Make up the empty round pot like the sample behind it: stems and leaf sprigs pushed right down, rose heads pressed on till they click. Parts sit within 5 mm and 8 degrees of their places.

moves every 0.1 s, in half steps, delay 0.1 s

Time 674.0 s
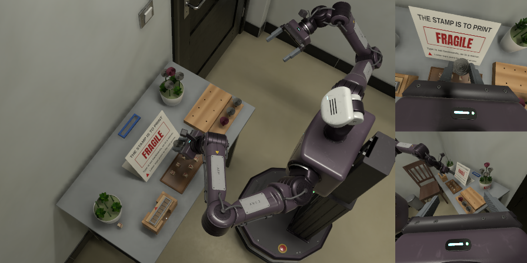C565 R589857504421538452453513587110e695879511 L490908421443576531546499589037e527835328

L411482437500488500500e515514466
L413480437500490500500e514508474
L413478435500490500500e512506480
L413480435502488500500e506504490
L413480437502488500500
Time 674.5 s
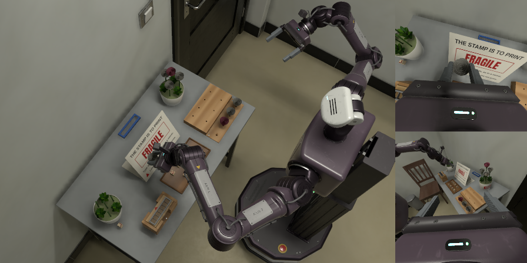C565 R589857504421538452453513587110e695879511 L464903405440576525537499593037e532838318

L413480439500490502500
L413480437500490502500
L413480437500488502500
L415480437500488500500
L419480441500490500500e484488530
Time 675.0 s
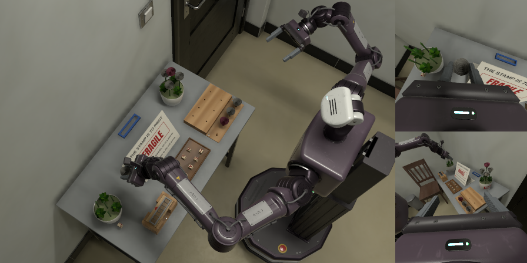C565 R589857504421538452453513587110e695879511 L439898388438576519527498596037e531839319

L427482447500490502500e483486534
L445486459500492502500
L466490473
L484492486
L498496496500498500500
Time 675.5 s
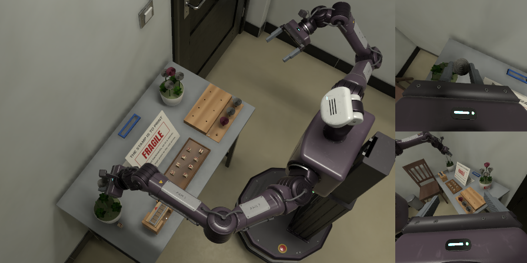C565 R589857504421538452453513587110e695879511 L421895376437576514520498598037e528837325

hold
hold
hold
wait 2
L504498500
hold
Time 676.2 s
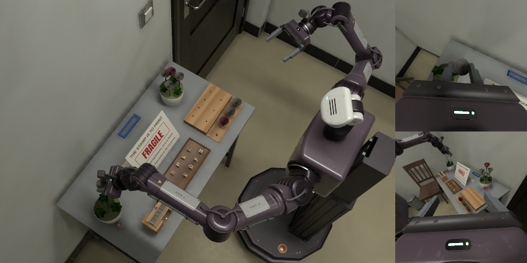C565 R589857504421538452453513587110e695879511 L421894376437576514519498598037e528837326

hold
L502498500
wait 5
L492500480
L481502460
L473508446
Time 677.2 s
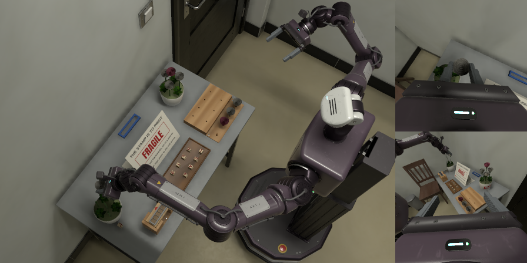C565 R589857504421538452453513587110e695879511 L419895373437576514519498598037e528837326

L469516442
L479528460
L494534482
L500528494
L502520500
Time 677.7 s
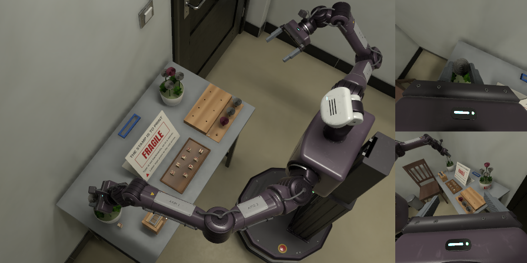C565 R589857504421538452453513587110e695879511 L413902364437576514519498598037e527840326

L502514500
L502514498
L502514496
L504516496
L504522496
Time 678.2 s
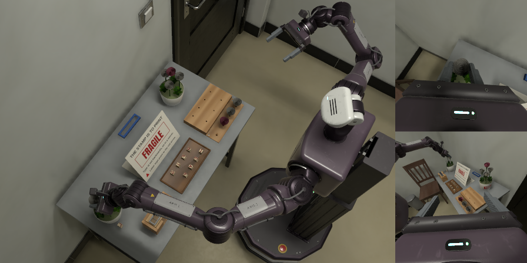C565 R589857504421538452453513587110e695879511 L413905364436576514519498598037e527842326

L502526496
L502528496
L502526496
L504512496
L506498496500500498500
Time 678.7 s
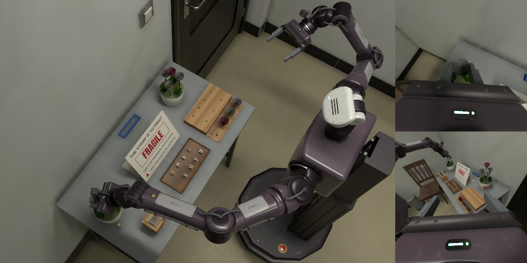C565 R590857505421538452453513587110e695879511 L413905364435575514519499598037e527842326

L506496496
hold
hold
hold
hold
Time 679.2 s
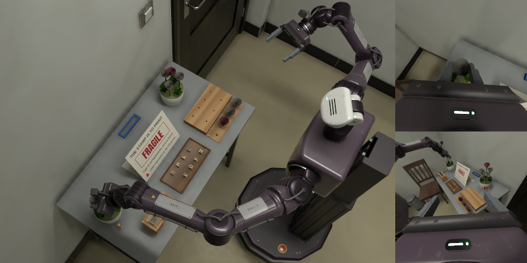C565 R589857504421538452453513587110e695879511 L414905363436575514519499598037e527842324

hold
L504496500500502500510
hold
hold
L502498500
hold
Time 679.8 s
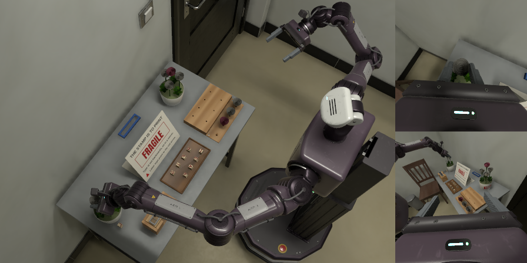C565 R589857504421538452453513587110e695879511 L414905363436575514520499598045e528842324

hold
L512490498
L528476496
L552464495
L578456499
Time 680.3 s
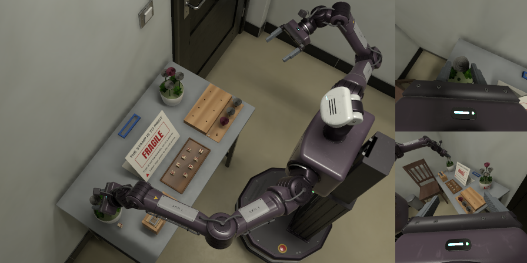C565 R589857504421538452453513587110e695879511 L418901363436575514520499598047e529841321

L594462510500502500500
L602478526500506500500
L605492536500506498500
L603498544500506498500
L599504552500506498500
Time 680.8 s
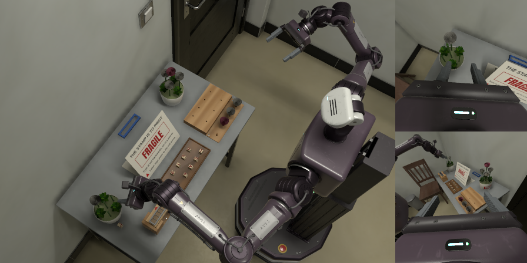C565 R589857504421538452453513587110e695879511 L444895368436575517523499597047e541846305

L595508560500508500500
L589514569500508500500
L583518575500508498500
L579520579500510498500
L579520581498510498500e471472532
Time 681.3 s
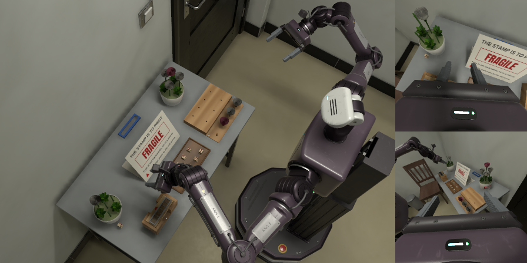C565 R589857504421538452453513587110e695879511 L468898386438575521530499595047e543848303

L577520579500508500500e465466543
L577518579500508500500
L577520579500508498500
L577518579500508500500
L577520579500508500500e457458583
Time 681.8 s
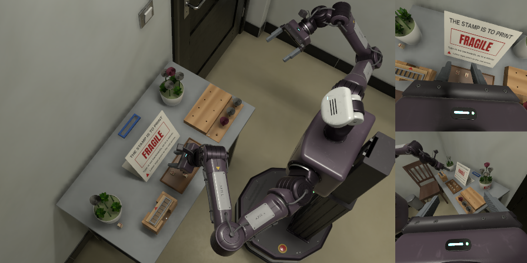C565 R589857504421538452453513587110e695879511 L490904408440576525538499593047e534840315

L577518577500508500500e462452599
L577518577500508500500e466458611
L577520577500508498500e472472616
L575518579500508498500e482474624
L577518579500508500500e496468632
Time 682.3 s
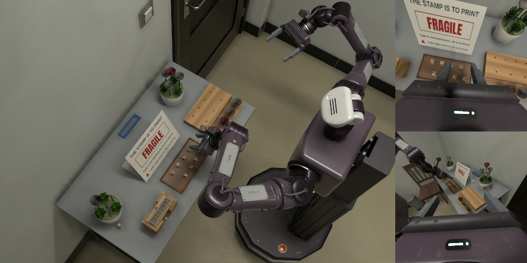C565 R589857504421538452453513587110e695879511 L511910429442576529545499590047e524829343

L577518577500508500500e516460638
L577518577500508500500e534458635
L577518577500508500500e542470627
L577520575500508500500
L577518577500510500500
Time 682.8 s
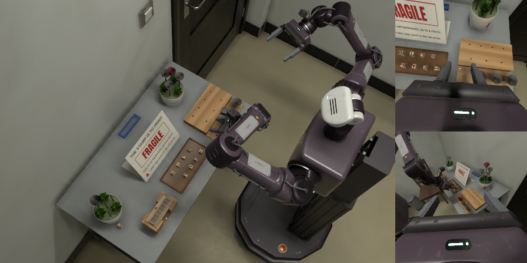C565 R589857505421538452453513587110e695879511 L533915451444576533551500586047e531819380

L575520577500510498500
L571524575500508500500
L563534569500508500500
L543548555
L513560538
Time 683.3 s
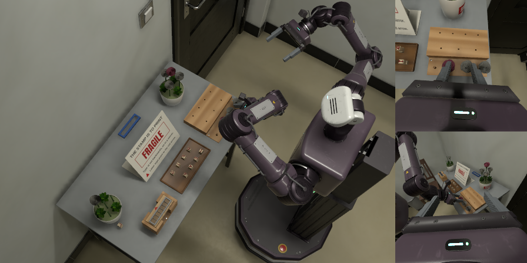C565 R589857505421538452453513587110e695879511 L552923471447576537557500582047e542826405

L494560520502502500500
L488548508
L492530502
hold
L500502498
